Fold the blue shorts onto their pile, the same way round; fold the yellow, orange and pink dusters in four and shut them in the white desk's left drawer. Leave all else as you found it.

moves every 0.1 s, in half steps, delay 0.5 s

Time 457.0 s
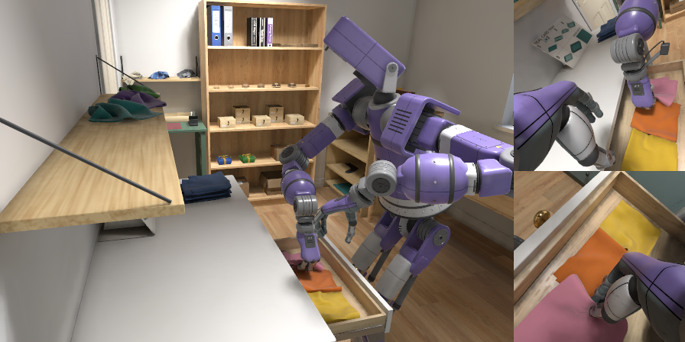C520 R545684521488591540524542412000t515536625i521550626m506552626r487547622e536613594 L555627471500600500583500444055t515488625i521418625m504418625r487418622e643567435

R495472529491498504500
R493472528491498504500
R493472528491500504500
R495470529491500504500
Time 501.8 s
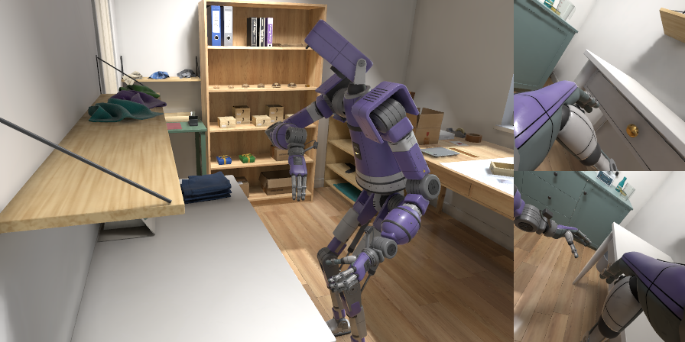C520 R542640578500600500500500400096t515488623i521606624m504606626r487607622e524606673 L563681506405531508509503600096t515512623i521395624m504394626r487393622e656628567

hold
hold
hold
hold
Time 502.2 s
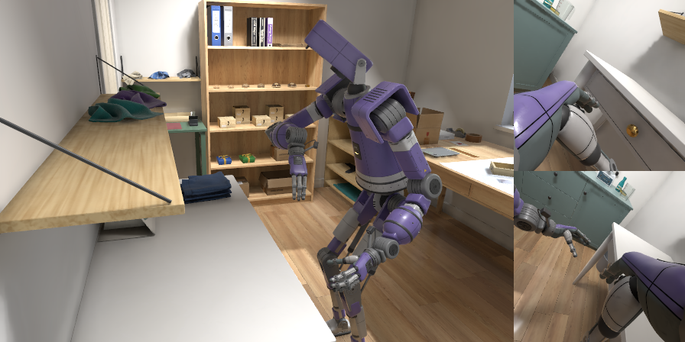C520 R542640578500600500500500400096t515488623i521606624m504606626r487607622e524606673 L563681506405531508510504599096t515512623i521395624m504394625r487393622e656628566

hold
hold
hold
hold
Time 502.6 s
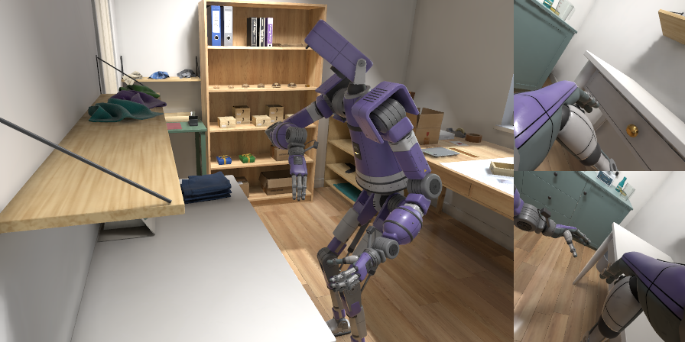C520 R542640578500600500500500400096t515488623i521606624m504606626r487607622e524606673 L563681506405531508510504599096t515512623i521395624m504394626r487393622e656628566

hold
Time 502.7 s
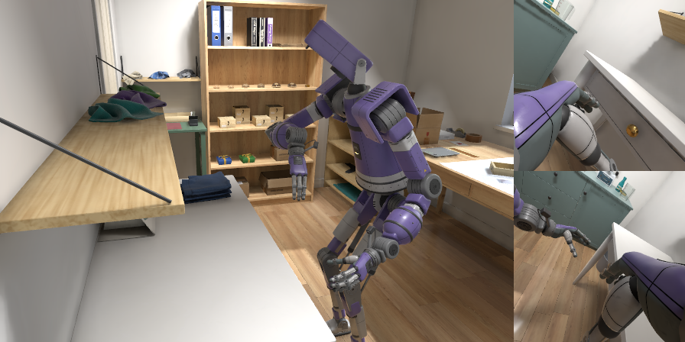C520 R542640578500600500500500400096t515488623i521606624m504606626r487607622e524606673 L563681506405531508510504599096t515512623i521395624m504394626r487393622e656628566

hold
hold
hold
hold
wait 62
done
